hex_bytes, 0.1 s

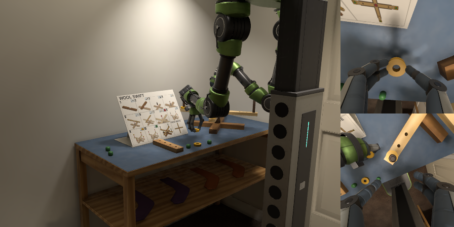R 280 323 1820, 9 99 9, 91 -11 40, 69, tips 0 -44 146, 12 43 147, -12 43 146. L 158 496 1843, 3 100 -1, 74 -1 67, 34, tips 0 25 145, 12 -26 147, -12 -26 147. Base. Camera 1351, 0 21 98, 100 0 0

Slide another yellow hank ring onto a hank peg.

72C7BA8E680C7F377C7348008008008008008008008008008528CF73A7D47CD7ECD8A800800800800800800800800800800800800
